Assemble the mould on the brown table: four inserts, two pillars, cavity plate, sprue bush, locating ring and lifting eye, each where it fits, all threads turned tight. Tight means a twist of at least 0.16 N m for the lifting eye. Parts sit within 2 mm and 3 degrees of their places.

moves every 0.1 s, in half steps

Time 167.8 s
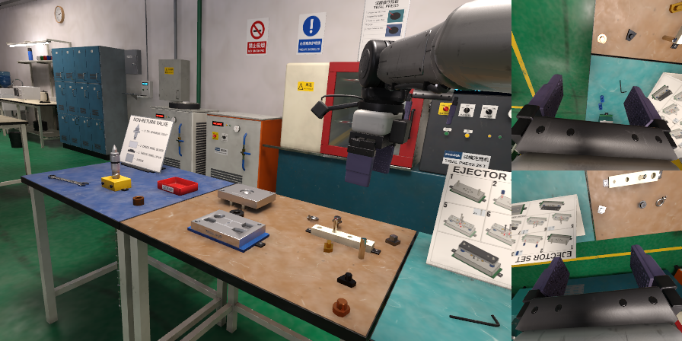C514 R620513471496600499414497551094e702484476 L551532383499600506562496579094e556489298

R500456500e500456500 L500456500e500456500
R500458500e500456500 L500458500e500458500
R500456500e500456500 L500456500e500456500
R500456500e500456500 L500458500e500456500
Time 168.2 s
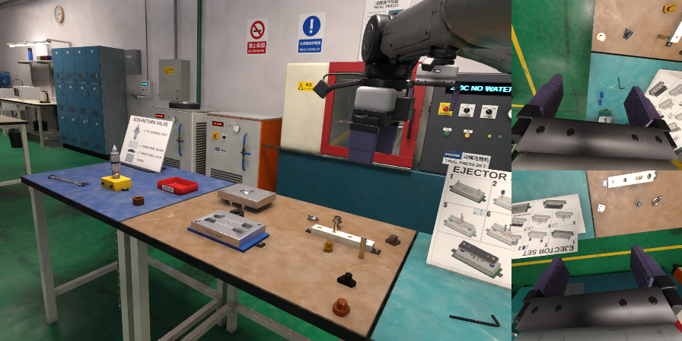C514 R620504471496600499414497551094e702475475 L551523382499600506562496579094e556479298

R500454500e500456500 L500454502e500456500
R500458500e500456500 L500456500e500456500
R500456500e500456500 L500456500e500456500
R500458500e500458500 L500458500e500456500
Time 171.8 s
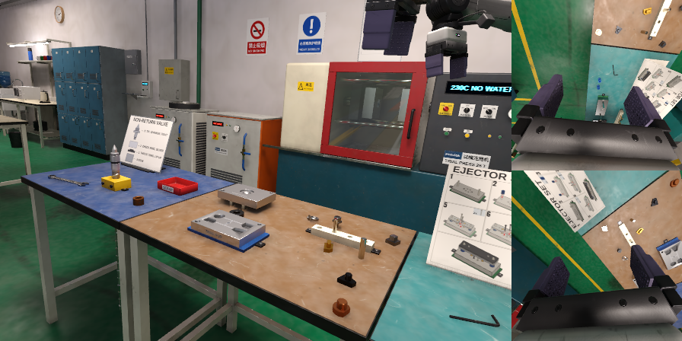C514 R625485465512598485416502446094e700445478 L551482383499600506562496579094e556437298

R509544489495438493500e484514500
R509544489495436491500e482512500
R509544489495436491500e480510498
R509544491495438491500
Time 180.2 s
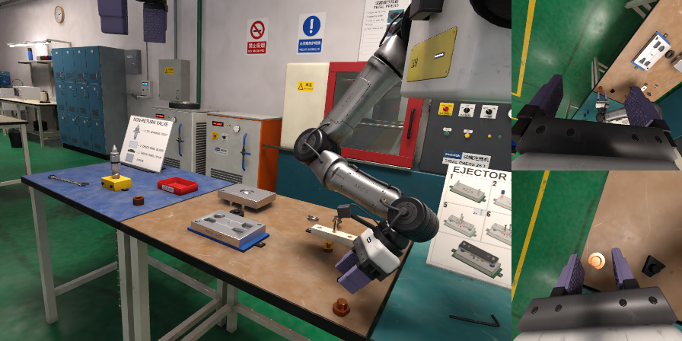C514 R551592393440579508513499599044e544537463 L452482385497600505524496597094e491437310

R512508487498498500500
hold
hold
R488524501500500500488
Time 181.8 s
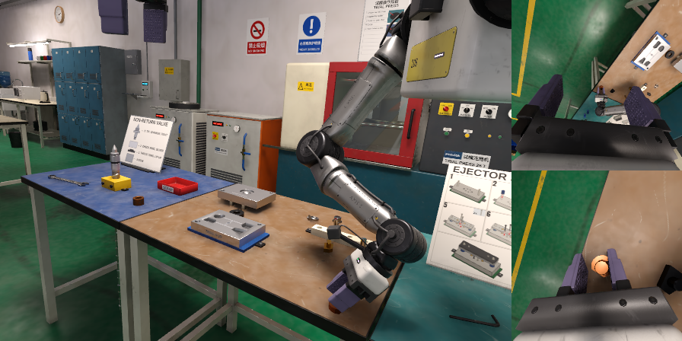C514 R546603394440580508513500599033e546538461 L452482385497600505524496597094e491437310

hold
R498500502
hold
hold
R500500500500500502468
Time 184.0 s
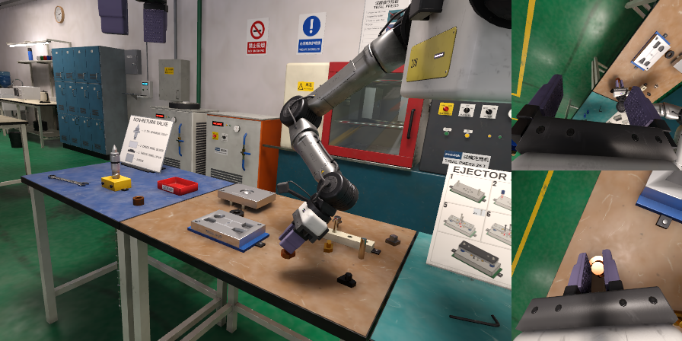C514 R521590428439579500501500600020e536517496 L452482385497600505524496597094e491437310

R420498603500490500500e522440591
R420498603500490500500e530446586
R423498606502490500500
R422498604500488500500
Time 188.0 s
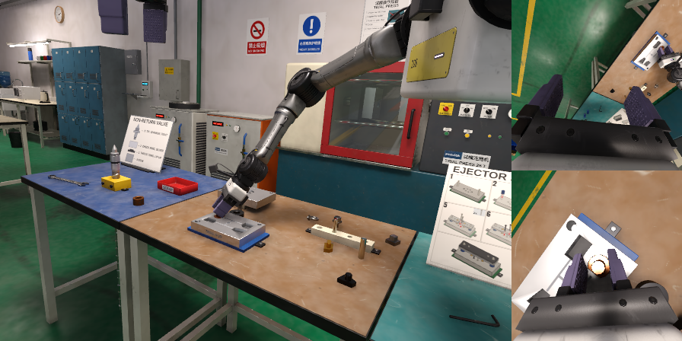C514 R473596490440579488480500598033e542494522 L452482385497600505524496597094e491437310

R508452499500504500509
R524434499500514500500
R549436498498528500500
R581458495498546500500e556492541
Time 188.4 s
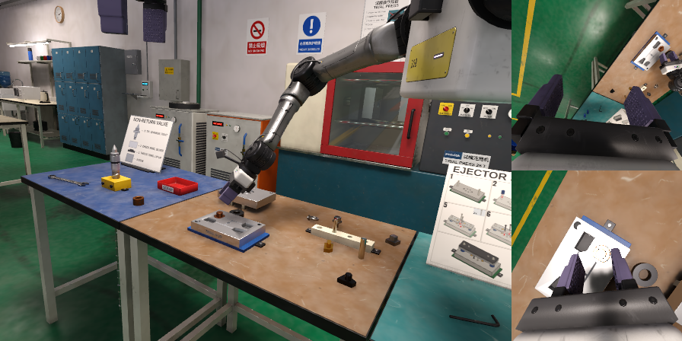C514 R480584490439579496493500600042e545485528 L451482385497600505524496597094e491437310

R604484492500558500500
R614498491500562498500
R612500491500564500500
R614500493500564500500
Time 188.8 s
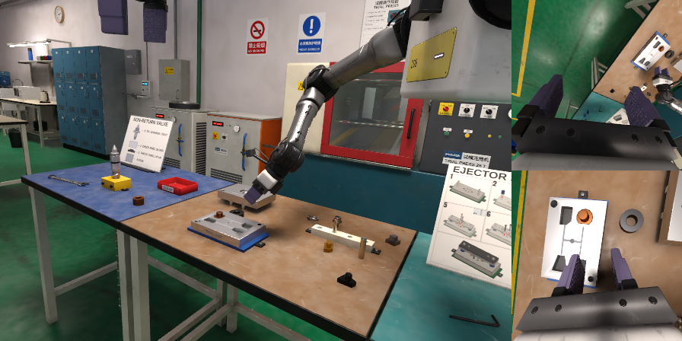C514 R503583489443579522537500593042e556490533 L451482385497600505524496597094e491437310

R616502491500564500500
R616502491498564500500e527538495
R616504491498564500500e523540491
R616504491500564500500
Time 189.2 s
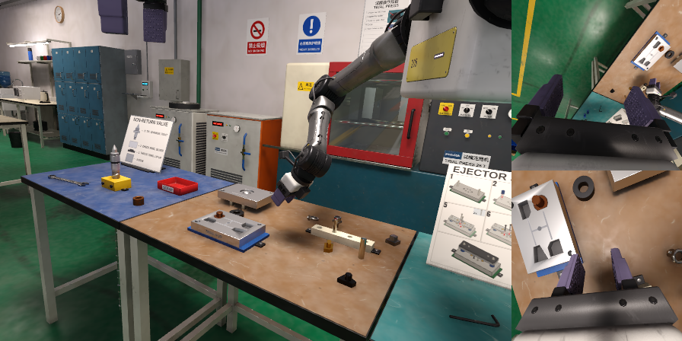C514 R527583487459580543573501568042e562498532 L451482385497600505524496597094e491437310

R618504490500564498500
R618502488500564498500
R618502488500564500500e530538487
R618502488500564500500e529532489
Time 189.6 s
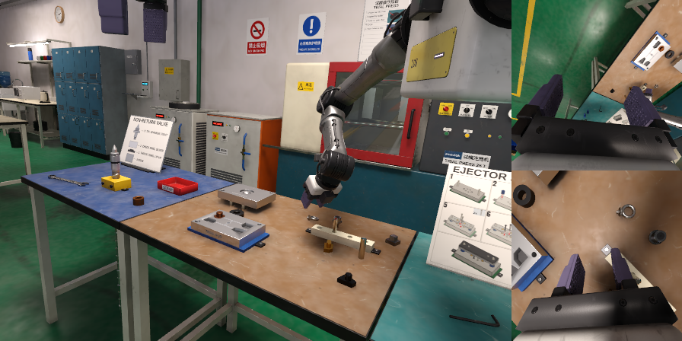C514 R551583485482580557596501529042e569507530 L452482385497600505524496597094e491437310

R618502488500562500500e537530492
R620502486500562498500e549530496
R620500486500564498500e555526498
R618500486500564500500e558518501
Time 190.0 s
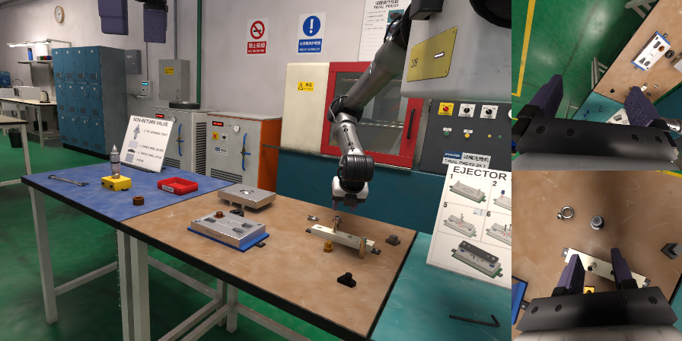C514 R576583482509581559599500484042e579512529 L452482385497600505524496597094e491437310

R616500485500562500500
R619502484498562500500
R617504481498562500500
R617506481498564498500
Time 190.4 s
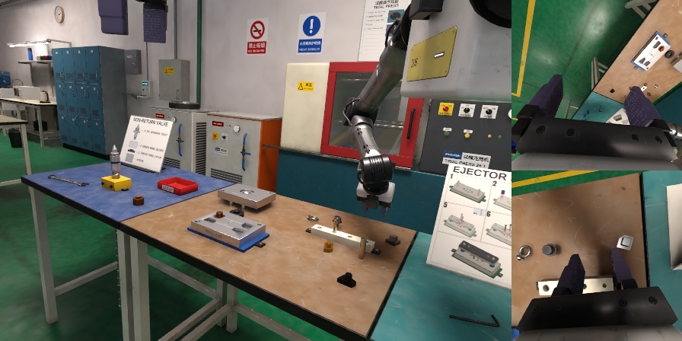C514 R600583478533581549582500443042e592514530 L452482385497600505524496597094e491437310

R603520484500556498500
R568550490500538500500
R533562494500520500500
R509540495
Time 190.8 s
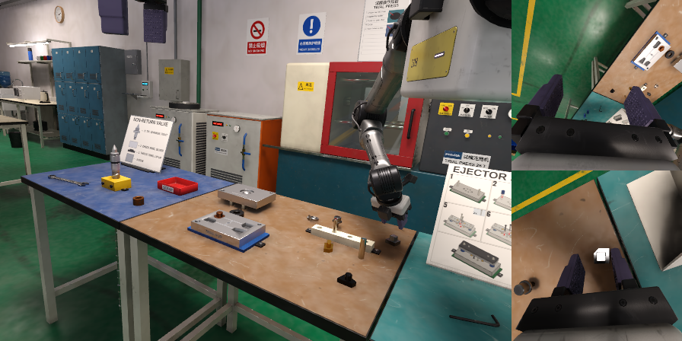C514 R613593476544581539566500425042e600515529 L452482385497600505524496597094e491437310

hold
hold
R509524507498506500488e498500502
R519546512498512500500
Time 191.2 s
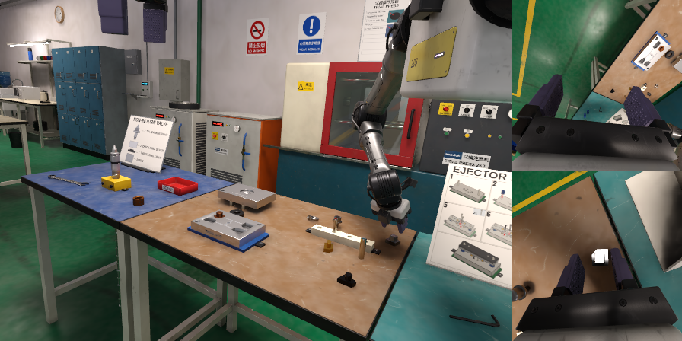C514 R614596477545581537564500423042e600516529 L452482385497600505524496597094e491437310

R522552515500514500500
R519540510500512500500
R509524507
hold
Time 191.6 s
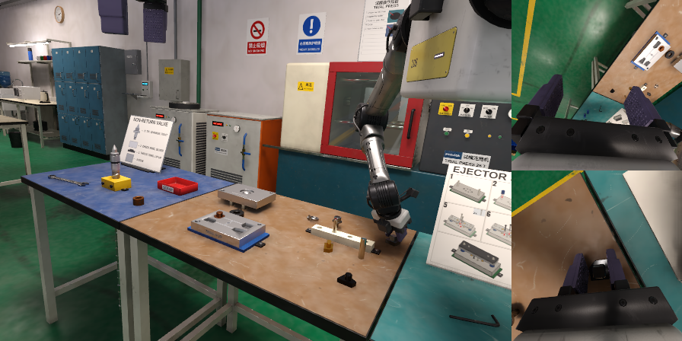C514 R617603479548581535559500419030e601517528 L452482385497600505524496597094e491437310

R500500500
hold
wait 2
R500500500500500502470
hold
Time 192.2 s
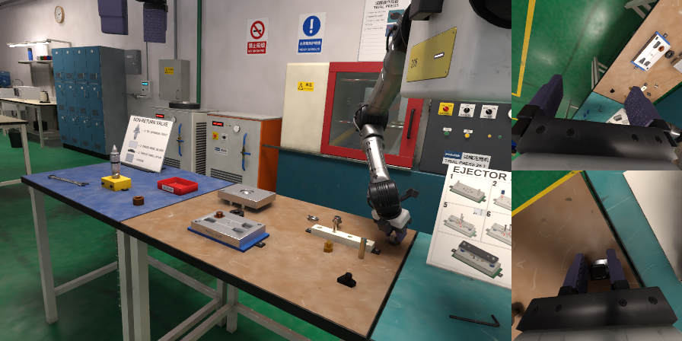C514 R617603479547581534559500419030e601517528 L452482385497600505524496597094e491437310

R500500500500500500500
hold
hold
hold
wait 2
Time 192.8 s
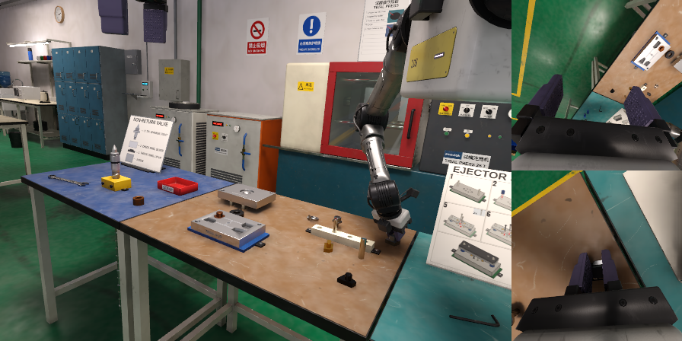C514 R617603479547581534559500419018e601517528 L452482385497600505524496597094e491437310

R500480500
R500460500
R500442502
R500434502
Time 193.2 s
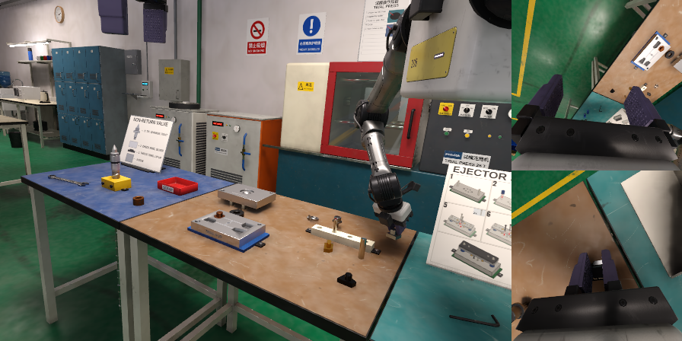C514 R617596479547581534559500419018e602513531 L452482385497600505524496597094e491437310

R494426501500498500500
R482424502500492500500
R447436502500476500500
R411454502500460498500e452508496
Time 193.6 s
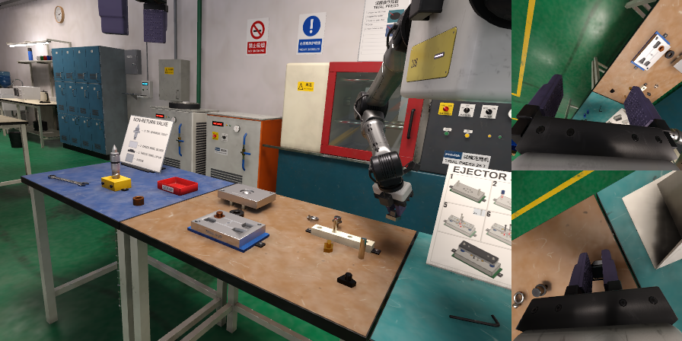C514 R612581479544581537565500424018e602508534 L452482385497600505524496597094e491437310

R383476501502446500500e431524486
R369492501502440500500
R367500503502440500500
R363500502500438500500
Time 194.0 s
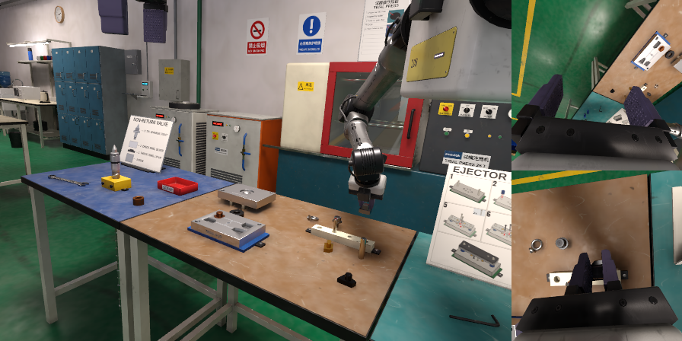C514 R587578480527581552589500455018e587512531 L452482385497600505524496597094e491437310

R361500500500438500500
R363500500500438500500
R365500498500440502500e423484487
R363498500500438502500
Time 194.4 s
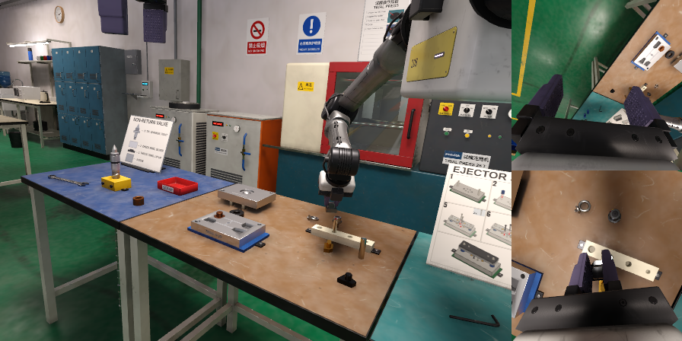C514 R559578480502581559600500497018e571512528 L452482385497600505524496597094e491437310

R363498498500438500500
R366498496500440500500
R366498494500438502500
R366498494500438502500e446462496
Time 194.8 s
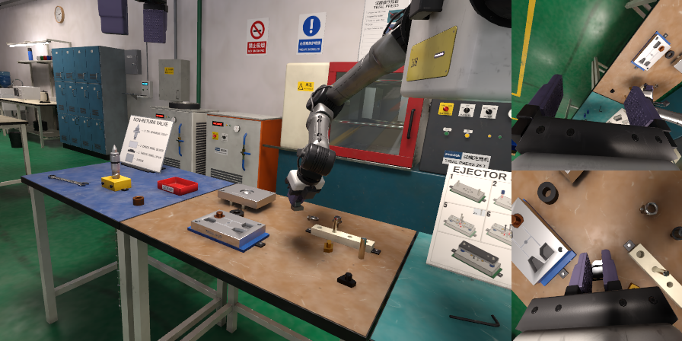C514 R531578479477581554592500540018e559506526 L452482385497600505524496597094e491437310

R366500494498438500500e448460496
R368502495498440500500e454462495
R384514495500446500500e461474489
R406528495500456500500
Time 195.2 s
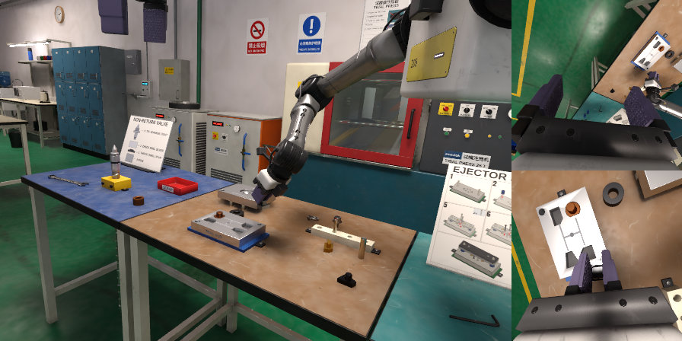C514 R504579478457581540567500574018e548499524 L451482385497600505524496597094e491437310

R442544495498472500500
R472550497498486500500
R496550498
R502540498
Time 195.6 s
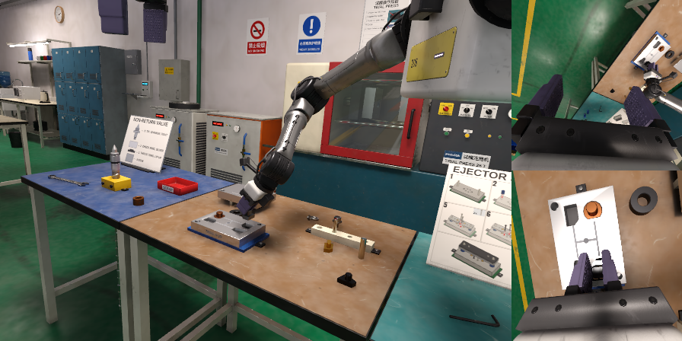C514 R495589477452581533556500583018e546501520 L452482385497600505524496597094e491437310

R502522500
hold
R500500500
hold
hold
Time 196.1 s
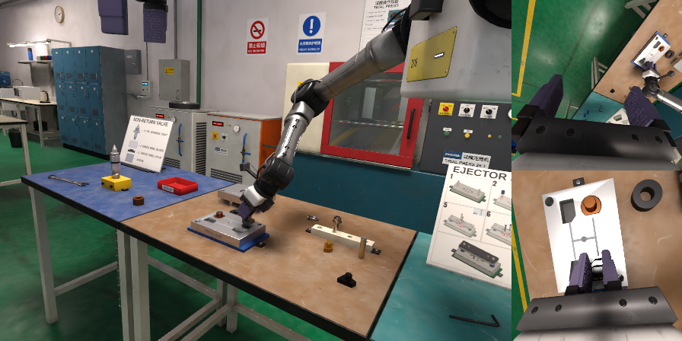C514 R496592477452581533557500582018e546503519 L452482385497600505524496597094e491437310

R500504500
R500508500
R500512500
R502512500
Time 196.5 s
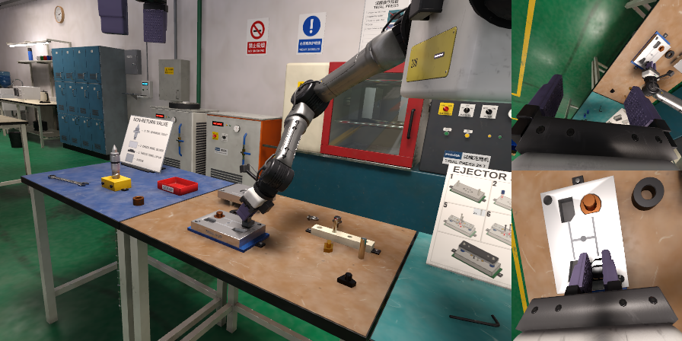C514 R495593477452581533557500582018e546504519 L452482385497600505524496597094e491437310

R502512500
R500510500
R500512500
R502514500
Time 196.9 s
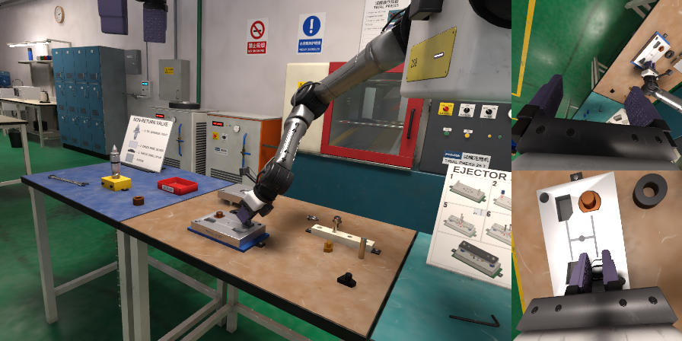C514 R495596478452581533557500582018e546505518 L451482385497600505524496597094e491437310

R502512500
hold
R502502498
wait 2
R502502498500500500513
hold
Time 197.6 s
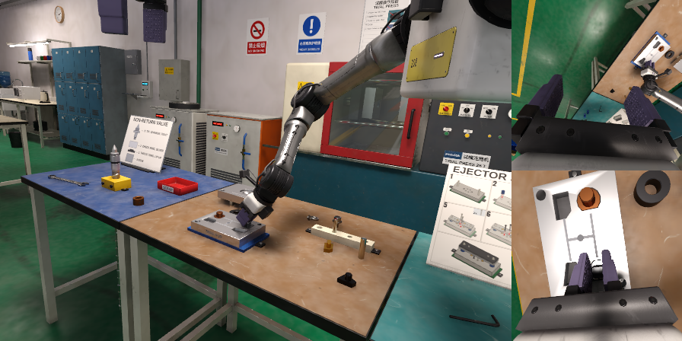C514 R495597478452581534557500582018e546506517 L451482385497600505524496597094e491437310

hold
hold
hold
hold
